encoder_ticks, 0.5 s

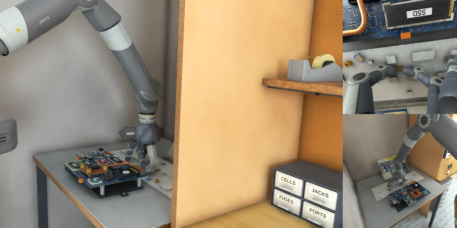R joints 19 50 -4 95 -5 41 -86, 599 -210 11, 0 1 -100, 65 76 1, 12, tips 0 -19 158, 30 119 162, 0 17 160, -30 118 162. Torso joints 780. Base. Camera -464 -777 437, 90 40 -18, 41 -91 4
2260,2613,2005,3133,1993,2511,1071,12,0,-19,158,30,119,162,0,17,160,-30,118,162,780,0,0,2048

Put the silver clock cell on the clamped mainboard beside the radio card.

2191,2501,1901,3241,2076,2534,1353,10,0,-18,157,30,118,162,0,15,160,-30,118,162,780,0,0,2048
